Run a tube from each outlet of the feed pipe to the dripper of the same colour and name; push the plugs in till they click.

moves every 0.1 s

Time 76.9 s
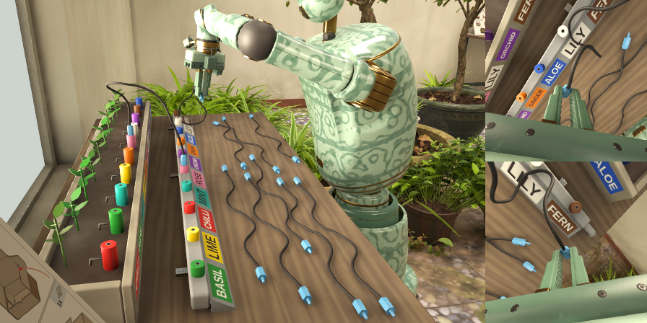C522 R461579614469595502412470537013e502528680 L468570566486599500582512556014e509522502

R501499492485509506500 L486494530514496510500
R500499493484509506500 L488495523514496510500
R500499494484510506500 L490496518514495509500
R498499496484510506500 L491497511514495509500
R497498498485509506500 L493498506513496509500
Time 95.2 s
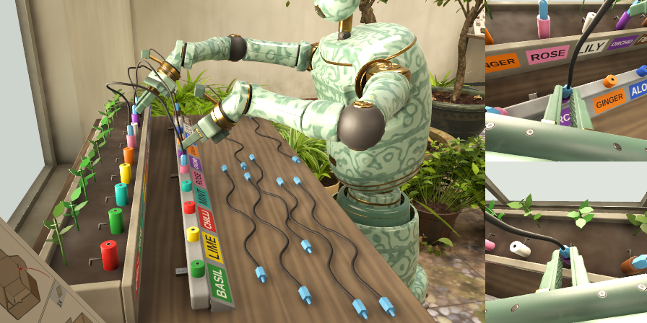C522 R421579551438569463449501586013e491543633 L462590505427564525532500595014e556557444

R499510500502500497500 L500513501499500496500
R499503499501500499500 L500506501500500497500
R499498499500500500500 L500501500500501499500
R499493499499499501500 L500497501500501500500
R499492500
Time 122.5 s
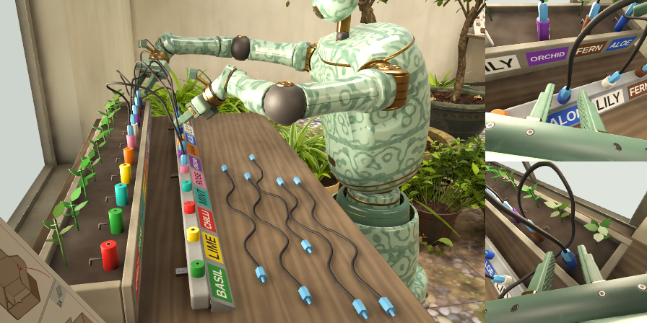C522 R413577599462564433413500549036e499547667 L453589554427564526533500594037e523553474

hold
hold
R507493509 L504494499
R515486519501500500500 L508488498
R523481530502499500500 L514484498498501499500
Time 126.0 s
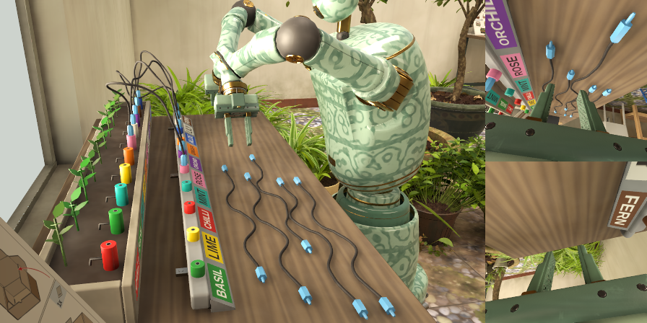C522 R480588609488576563402500482036e501514638 L499588501512577437598500518037e529519478

R502504499 L501503498
hold
hold
hold
B500505500
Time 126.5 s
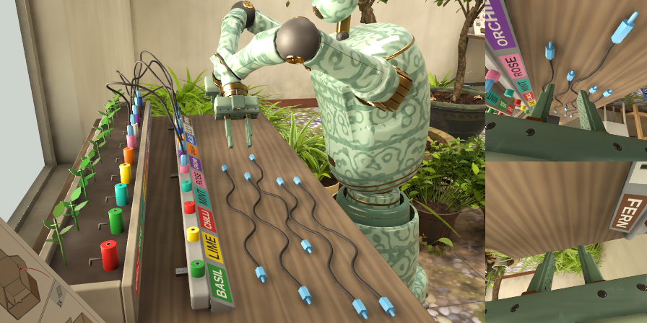C522 R480588608488576563402500482036e500515637 L499588501511577437598500518037e529520478

B501513500
L501500499500500500500 B502523500
B503532500
B504540500
B505547500
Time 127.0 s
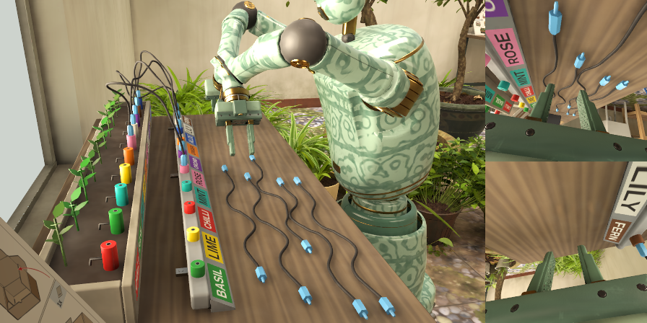C522 R481588593488577563402500482036e501515624 L501588485512577437598500518037e530520465

B505555500
B505560500
B506564500
B506567500
B507569500
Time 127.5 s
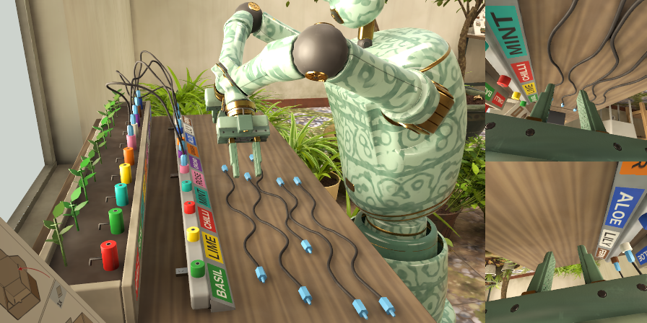C522 R484588562488577563402500482036e504515591 L504588455512577437598500518037e533520432

B507569501
B506568501
B506566500
B506563500
B505558500
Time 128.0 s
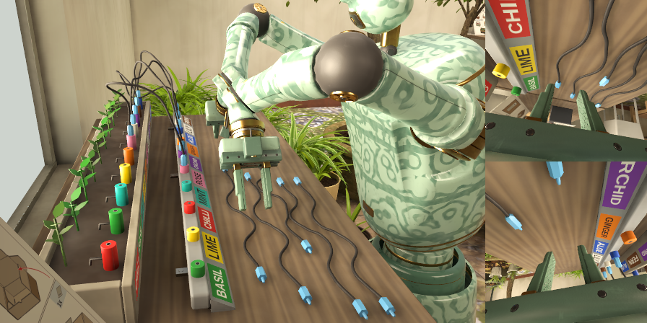C522 R487588522488576563402500482036e507515555 L507589415512577437598500518037e537520396

B504551500
B504544500
B504536500
B503527500
B502518500
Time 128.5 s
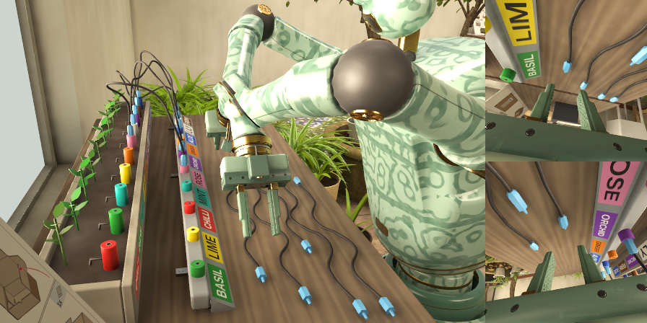C522 R489588502488576564402500482036e509515532 L509589395512577437598500518037e539520373

B500509500
hold
hold
hold
hold
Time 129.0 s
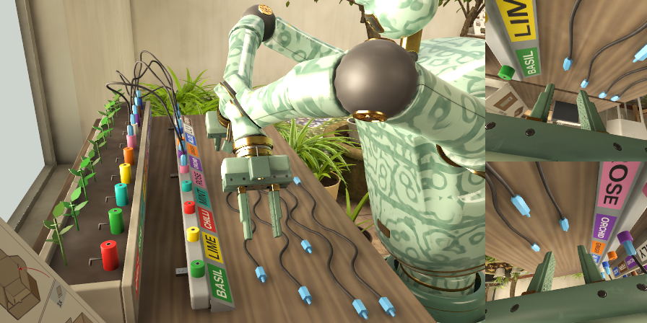C522 R489588501488576563402500482036e510515530 L509588394512577437598500518037e539520371

hold
hold
R499507500500500500487 L500507499500500500487
R498515500500501500500 L499515498
R498521500 L498521497
R498522501 L498522497
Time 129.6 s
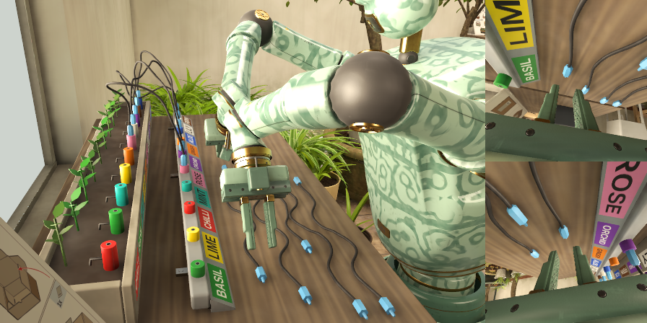C522 R489593501489576564402500482023e508519529 L509593393512577437598500518024e537524370

R499520502 L500521497
R499517503 L501518497
R500513503499501501500 L501513497
R501509502 L500509499
R501505501500500500500 L501505500
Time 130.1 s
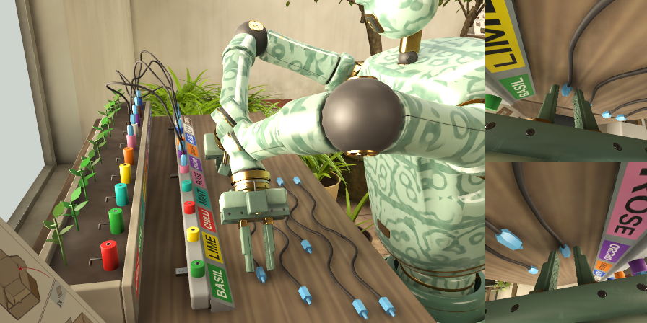C522 R488603502489577563401500483023e505525530 L509603391512577437598500518024e536531369

hold
hold
hold
R501499500500500500477 L500499500499500500477
hold
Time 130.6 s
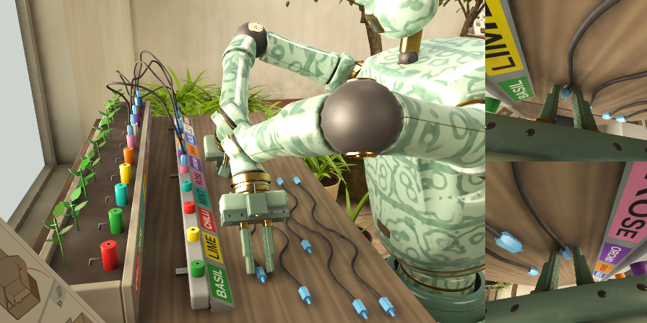C522 R488603503489577563401500483014e505526530 L509604391512576436598500518014e535531369

hold
hold
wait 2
R500487501496502502500 L500487502504499502500
R499475502492504503500 L499474504508497505500e513488485
R499466505488507505500 L498464509511496507500
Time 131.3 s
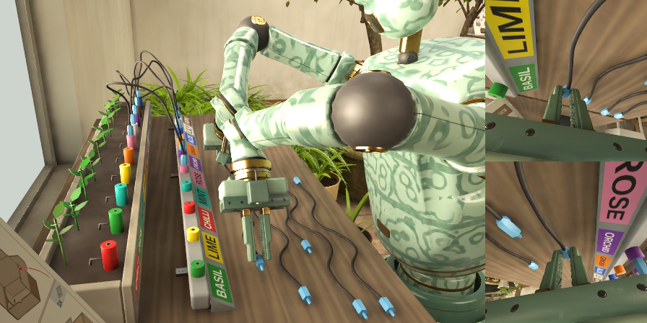C522 R488598503489580559401497486013e507522534 L508598392510580441598502520014e538528367

R498465508486508505500 L495463514513495507500
R496468513484508505500e517490544 L490464522514494507500
R495473517484508506500e517499546 L488468528514494508500
R493479521485508506500 L485473535514495508500
R493483524485509506500 L483476541515495508500
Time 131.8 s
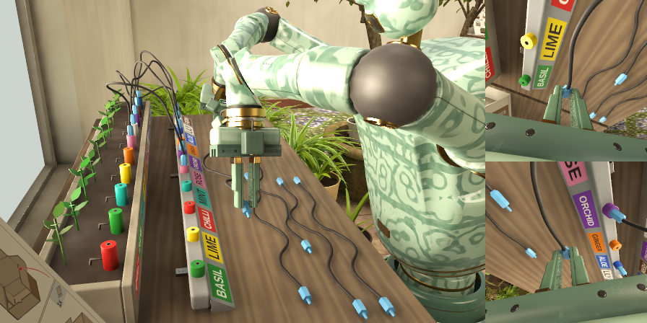C522 R485582512487593533401484506013e516518557 L501579407501594466594510533014e542520366

R492489526484509506500 L481481546515495508500
R491493528485508506500 L479484549515494509500
R490496529485508506500 L478488551515494509500
R491498529485508506500 L478490550515495508500
R491498528485508506500 L479490547515495508500
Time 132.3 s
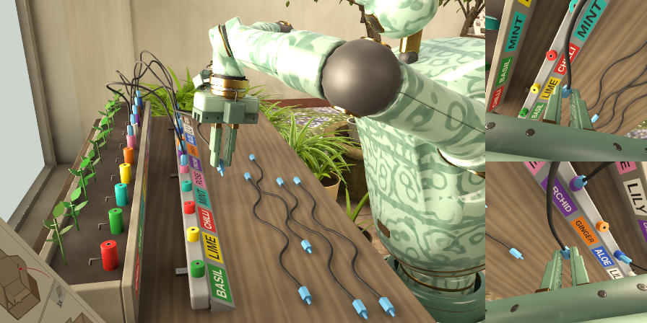C522 R479579527480598508406479526013e529528581 L489572433489599492588514546014e536520376

R492498525485508506500 L481491542515495509500
R492498521484508506500 L483492536515494509500
R492498518484508506500 L485494530515494509500
R493498514484509506500 L487495523515495509500
R494498511484509506500 L489496516515495509500
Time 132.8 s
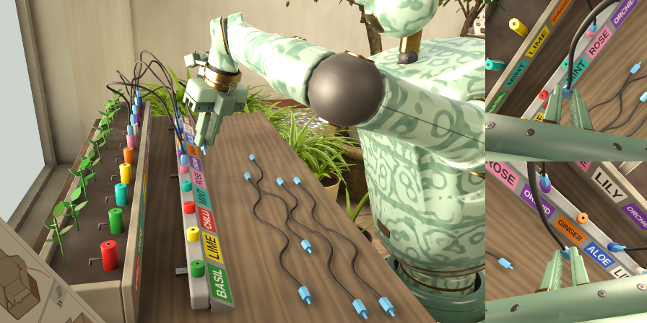C522 R475579537469593482414480547013e542540594 L480568450472595516580513558014e533525380

R495498507485508506500 L491497508515494509500
R495499503485508506500 L493499504515494508500
R494499500484508506500 L493499502514495508500e502521481
R493499500484508506500 L489498503514495508500e502522483
R490500499484508506500 L482499507515495508500
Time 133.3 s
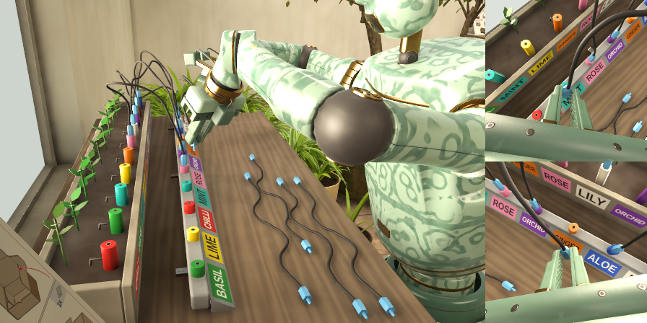C522 R471579538455581463424488564013e553548599 L474567452456582536571508570014e534534371

R488501497485508506500 L475499513515495509500
R484503495486507506500 L465500520513495508500
R482504493488506505500 L457500527511496506500
R482505493491505503500 L454501530508496505500
R483506492493504502500 L454503530506497505500
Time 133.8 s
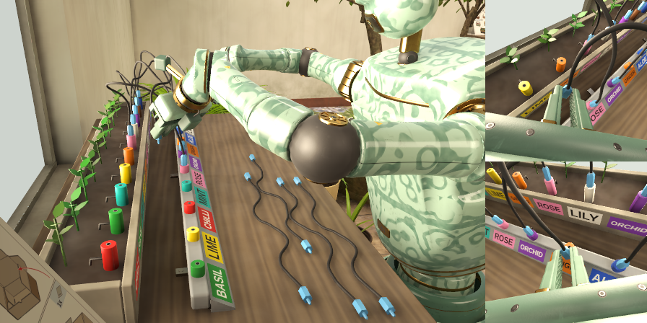C522 R462581535445568452433498574013e554550600 L453568464444568547565501576014e528544380

R485506492495503502500 L458505529505498504500
R487506492496502502500 L462508526504498503500
R491506493 L469508521
R494505495 L479507515
L490503507
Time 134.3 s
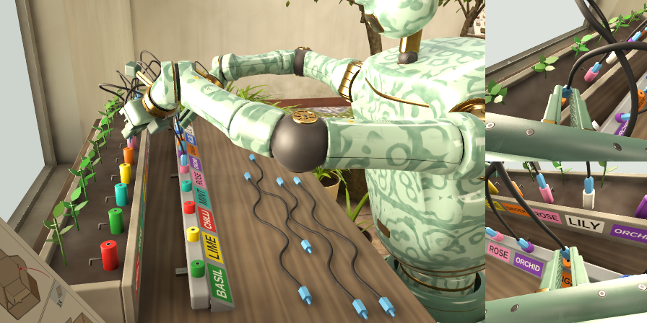C522 R456585531442565450435500576013e549549598 L436572475441564549564500577014e523549400

R500500499
hold
hold
L501500501
R502501500 L500502500
R503504500499500501500 L499506499
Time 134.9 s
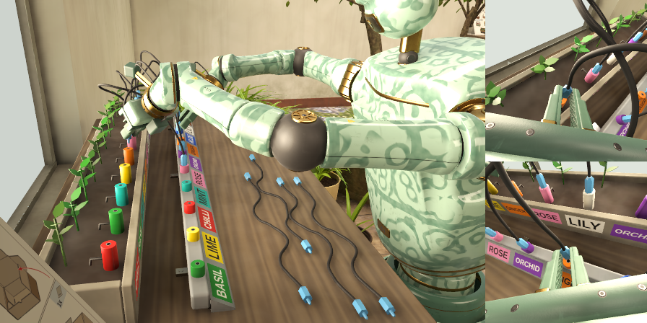C522 R456585531442565450435500576013e549549598 L436573475441564549564500577014e523550402

R503506500 L499508499500500499500
R502506500 L500507500
R501505500 L501505500
R500506500500500499500 L501506499499500500500
R500508500501500499500 L501509500
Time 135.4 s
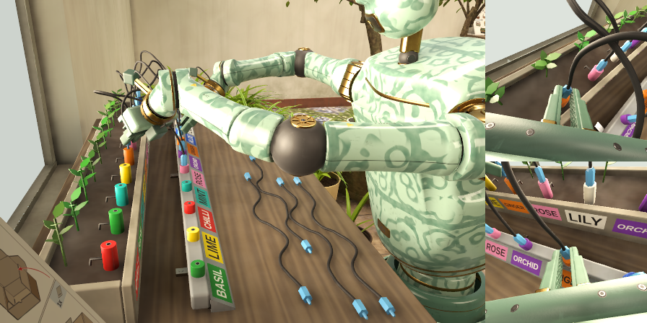C522 R457588531442564450435500576013e549550598 L435576475441564549563500577014e523551402

R500510500501500499500 L501511500499500498500
R500513500502500498500 L500514500
R500516500502500496500 L500518500498501496500
R500519500502500495500 L500520500497501496500
R500518500502500495500 L500518500496500496500
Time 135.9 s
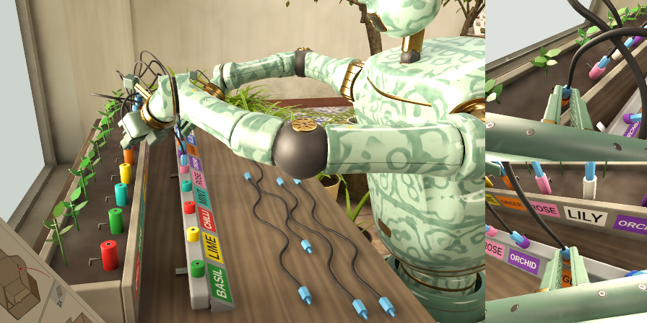C522 R457590531442564450435500576013e549550598 L435578475441564549564500577014e523553402

R501518500 L500520500496500495500
hold
R500515500 L500517501497500496500
R500509500502499497500 L500510501498500498500
R500504500501499499500 L500504501499501498500e500496498
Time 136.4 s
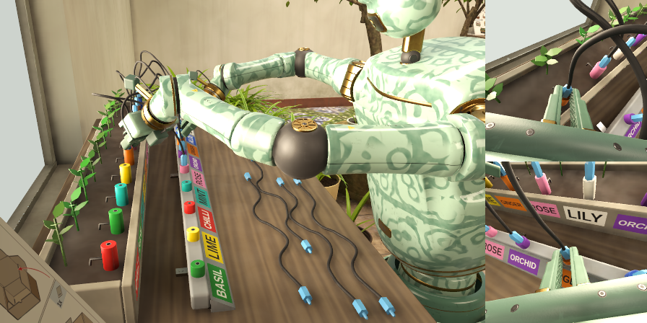C522 R457590531441564450435500576013e549550598 L436579475440564548563500578014e523553402

R500499500500499500500 L500499501500501499500
R500497500 L501496501500500500500
R500496500499500500500 L501496501500500501500
hold
hold
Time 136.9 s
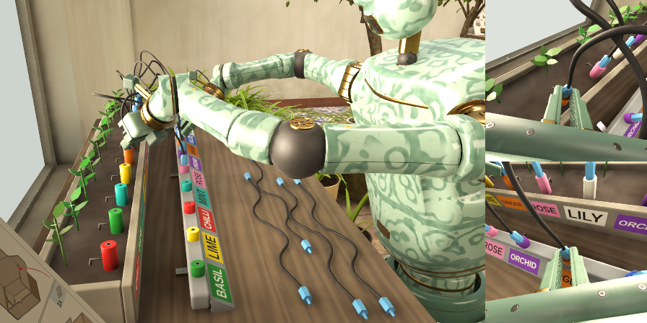C522 R457590531442564450435501576013e549551598 L435579475441565548563500577014e523552401

R501496500500500501523 L501496501501500501523
hold
hold
hold
hold
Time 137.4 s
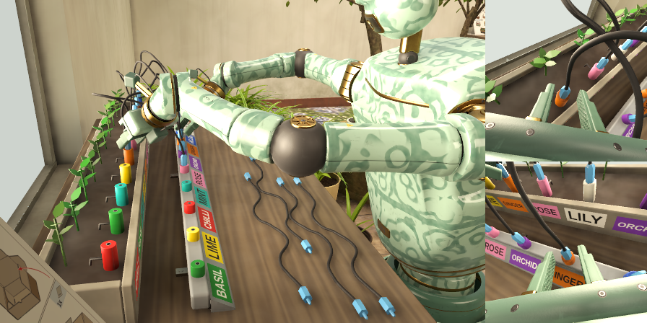C522 R457589531442564450435500576036e550550598 L436578475441564549563500577037e523552401

hold
hold
hold
R503495502 L509493494
R506488504 L520485487499501499500
R511483505502499500500 L531480479498501499500
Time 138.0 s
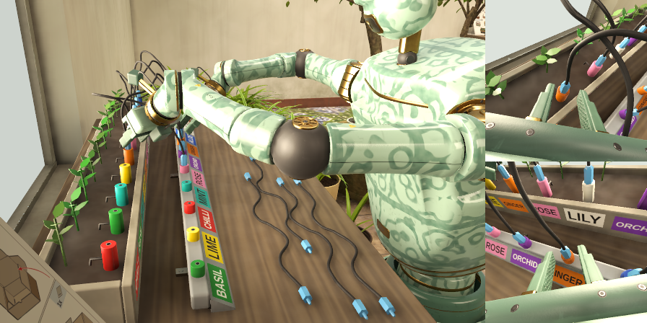C522 R458587532442564450435500576036e551551599 L439575472441564549564500577037e523550396

R514483507504498499500 L539481474497501498500
R516486508505497498500 L544485470496502497500
R517489507506496498500 L546490470494503496500
R519491507509495497500 L548494470491503495500
R520492507512494496500 L547496472489504493500e516478472
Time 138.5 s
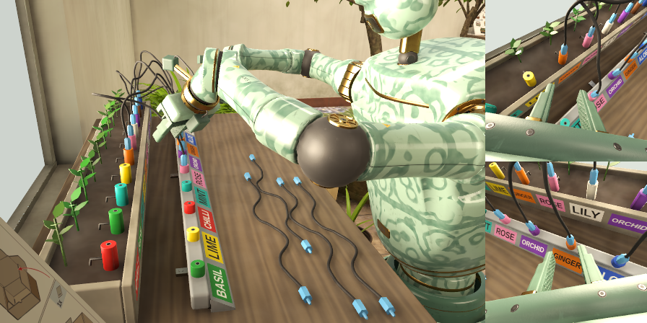C522 R467580536447571454430494571036e556551601 L462568458446571544566504575037e530543374

R517491505514493495500 L539495478487505492500e513474484
R514490503516492494500 L530493485486506491500
R510490502517492494500 L520492492485506490500
R508491501517491494500e481483492 L513491496485505490500e499485511
R508491499516491494500 L510491499485505490500e497475525
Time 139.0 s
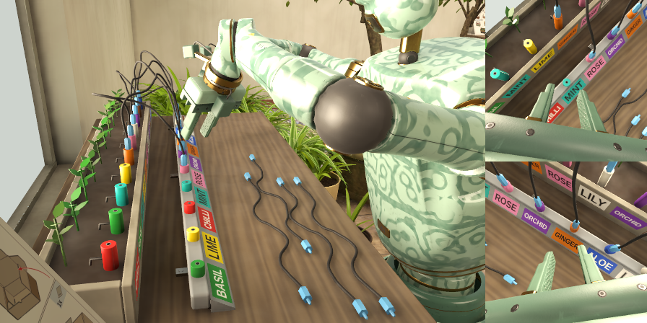C522 R473575538460587470420483557036e550546598 L477564450462588529574510566037e533531373

R508492498516492494500 L510493499484506491500e499472526
R510495497517492494500 L513495496485506492500e499479522
R511498495517491494500 L515500492485505491500
R512500493516491494500 L518503488485505491500
R514501493516492494500 L521505487485505492500
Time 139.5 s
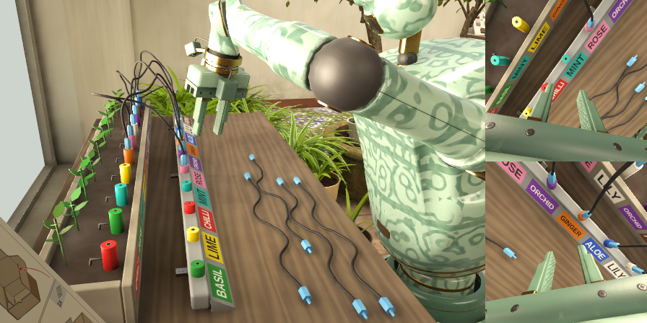C522 R479573536473596492410478537036e541537592 L484563447480598506583513554037e533520384

R516503492516492494500 L524508484485505492500
R516505490516492494500 L526511481486505491500
R517507490516491494500 L528512479486505491500
R519508490516491494500 L528513478485505491500
R520509489517492494500 L530515477485505491500
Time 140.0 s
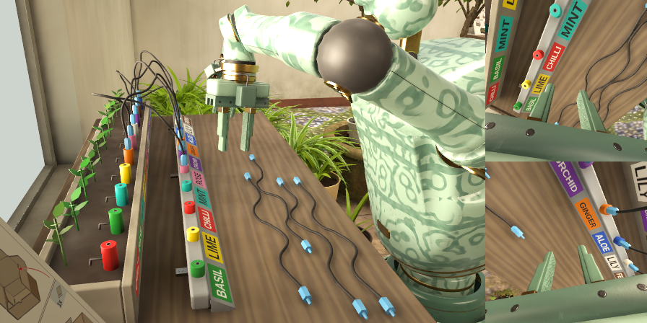C522 R486575532482597516404479517036e532528584 L496568439494598484589513544037e536514385

R520509488517492494500 L532517476485505491500
R520510488516492494500 L533518474486506491500
R521512489515492494500 L534519474486506491500
R521513489516492494500 L533520474485505491500
R521515489516492494500 L533522474485505491500
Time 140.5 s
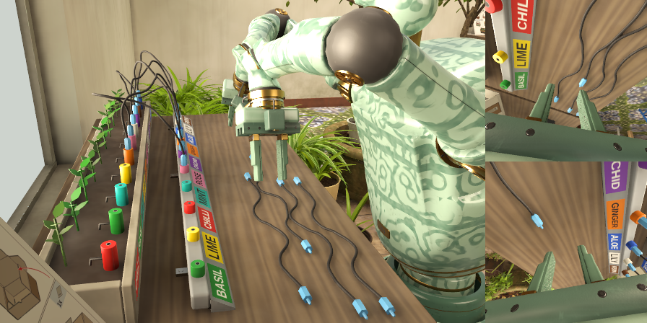C522 R498582525487588545401488495036e523518569 L515579424508589455595507530037e538512384

R520517489515492494500 L533525474486505492500
R519519490514492494500 L531527476487505492500
R514521492511494495500 L523526482490503494500
R509520495506497497500 L514522489494502496500e491514503
R504512498502498499500 L507513496497501498500e493512500
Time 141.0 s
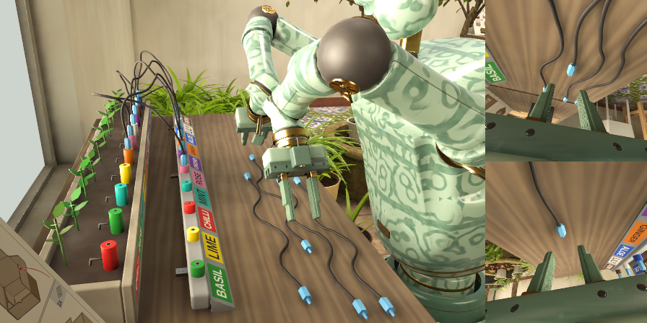C522 R506593520488577563402499481036e513517550 L529592413514577438598500522037e535516385

Le497505500
R501499500500500500500
hold
hold
R500507501500502500487 L500508499500499500487
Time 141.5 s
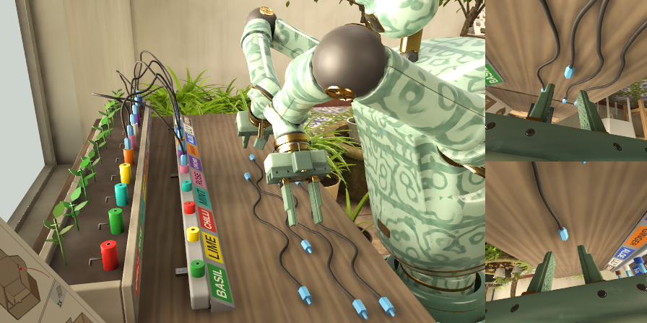C522 R507594520487577563402500481036e513517549 L529593413514576437598500521037e534517385

R500515501500503500500 L501515498500498501500
R499519502 L501519497
R500517503 L501518497
R501513503 L502514498501500500500
R501510502e496513503 L501510498
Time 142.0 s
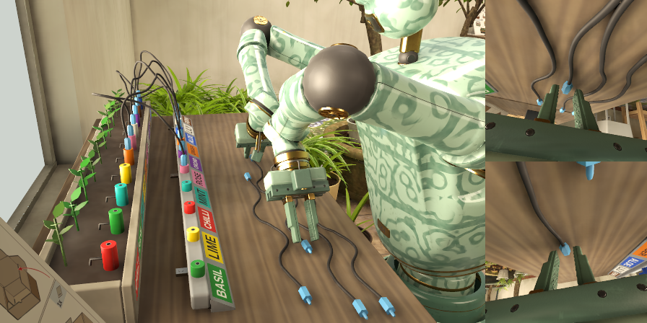C522 R506602522489576564401500483023e510524549 L530602412515577437597500523024e531523385

R500505501e498507503
Re500501501 L501501500
R501499500
L501500500
hold
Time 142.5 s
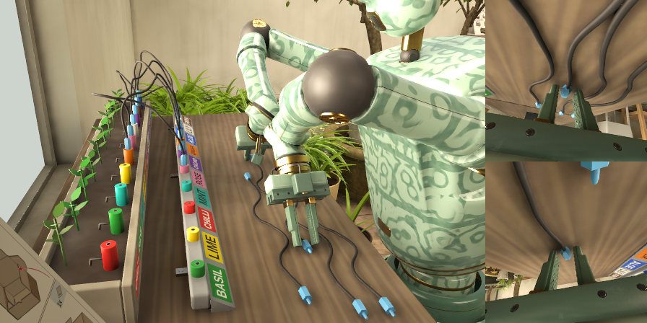C522 R507604522489576563401500483023e509526550 L530603412515577438597500523024e531525384

hold
R501499500500501500477 L501499500500500500477
hold
R500499500500500500500
hold
